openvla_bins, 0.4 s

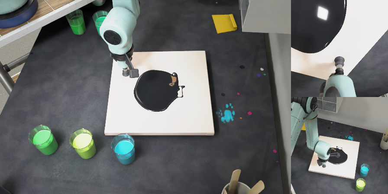R -61 -71 949, 6 57 82, -79 53 -30, 40. Camera 763, -6 -57 -82

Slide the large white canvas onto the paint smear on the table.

128 128 128 128 128 128 0
